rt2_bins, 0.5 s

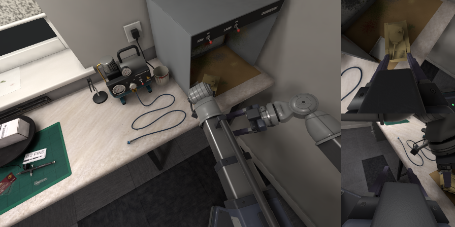R 490 364 126, -24 82 -53, 96 28 0, 54. L 676 442 69, 64 -5 -77, -8 -100 0, 51. Camera 214 425 646, 47 22 -85, 29 -95 -8

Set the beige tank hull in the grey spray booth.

0 126 96 127 127 128 124 83 207 118 129 128 126 193 116
